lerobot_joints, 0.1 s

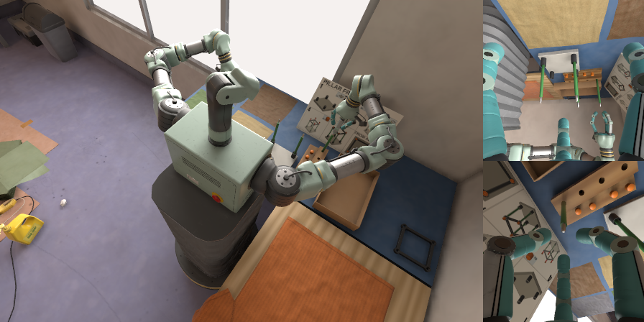R joints 92 39 -84 82 -130 119 61, 569 -252 1035, 0 0 -100, -54 84 0, 36, tips 0 -25 147, 22 13 146, -23 13 146. L joints 73 59 -63 103 -101 103 31, 453 231 1041, -10 -54 -84, 93 26 -27, 142, tips 0 82 147, 71 -41 147, -71 -41 147. Torso joints 403. Base. Camera -314 -267 1875, 47 26 -85, 58 -81 7
{"right_j1.pos": 91.8, "right_j2.pos": 38.7, "right_j3.pos": -84.3, "right_j4.pos": 82.4, "right_j5.pos": -130.1, "right_j6.pos": 119.2, "right_j7.pos": 60.5, "right_grip.pos": 25, "right_thumb_x.pos": 0.0, "right_thumb_y.pos": -25.5, "right_thumb_z.pos": 146.9, "right_index_x.pos": 22.4, "right_index_y.pos": 13.2, "right_index_z.pos": 146.1, "right_middle_x.pos": -22.6, "right_middle_y.pos": 13.5, "right_middle_z.pos": 146.3, "left_j1.pos": 72.7, "left_j2.pos": 58.6, "left_j3.pos": -62.8, "left_j4.pos": 103.0, "left_j5.pos": -100.6, "left_j6.pos": 103.3, "left_j7.pos": 31.3, "left_grip.pos": 100, "left_thumb_x.pos": 0.0, "left_thumb_y.pos": 82.0, "left_thumb_z.pos": 146.6, "left_index_x.pos": 71.1, "left_index_y.pos": -41.0, "left_index_z.pos": 146.5, "left_middle_x.pos": -71.1, "left_middle_y.pos": -41.1, "left_middle_z.pos": 146.5, "t1.pos": 402.7, "forward.pos": 0.0, "left.pos": 0.0, "turn_left.pos": 0.0}

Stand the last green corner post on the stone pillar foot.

{"right_j1.pos": 89.4, "right_j2.pos": 38.9, "right_j3.pos": -83.9, "right_j4.pos": 82.9, "right_j5.pos": -130.7, "right_j6.pos": 117.2, "right_j7.pos": 61.8, "right_grip.pos": 25, "right_thumb_x.pos": 0.0, "right_thumb_y.pos": -25.5, "right_thumb_z.pos": 146.9, "right_index_x.pos": 22.6, "right_index_y.pos": 13.6, "right_index_z.pos": 146.1, "right_middle_x.pos": -22.7, "right_middle_y.pos": 13.7, "right_middle_z.pos": 146.3, "left_j1.pos": 72.7, "left_j2.pos": 58.6, "left_j3.pos": -62.8, "left_j4.pos": 103.0, "left_j5.pos": -100.6, "left_j6.pos": 103.3, "left_j7.pos": 31.3, "left_grip.pos": 100, "left_thumb_x.pos": 0.0, "left_thumb_y.pos": 82.0, "left_thumb_z.pos": 146.6, "left_index_x.pos": 71.1, "left_index_y.pos": -41.1, "left_index_z.pos": 146.5, "left_middle_x.pos": -71.1, "left_middle_y.pos": -41.1, "left_middle_z.pos": 146.5, "t1.pos": 402.7, "forward.pos": 0.0, "left.pos": 0.0, "turn_left.pos": 0.0}
